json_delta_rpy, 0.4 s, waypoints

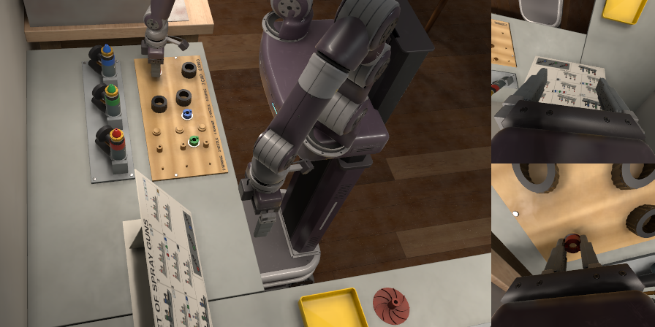R 394 -362 38, 0 0 -100, 16 99 0, 29. L 283 363 358, 0 1 -100, 0 100 1, 94. Base. Camera 563 840 1315, -25 -51 -82, -96 22 15

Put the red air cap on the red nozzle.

{"right": {"position": {"x": 22.6, "y": 49.0, "z": 72.0}, "rotation": {"roll": 0.3, "pitch": 0.1, "yaw": -0.4}, "grip": 0.24}, "left": {"position": {"x": 0.0, "y": 0.6, "z": -0.2}, "rotation": {"roll": -0.3, "pitch": 0.0, "yaw": 0.0}}, "base": {"forward": -0.2, "left": -0.2, "turn_left": 0.0}}
